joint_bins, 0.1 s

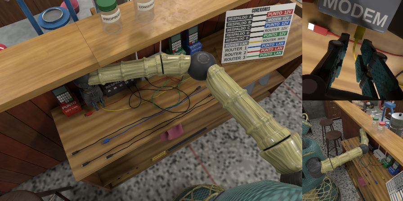R joints 94 7 84 68 -84 -86 65, 854 151 64, 0 0 -100, -8 -100 0, 23. Torso joints 529. Base. Camera 293 189 958, 40 -26 -88, -59 -81 -3

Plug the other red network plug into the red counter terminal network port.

132 128 127 135 131 127 114 73 122 128 128 128
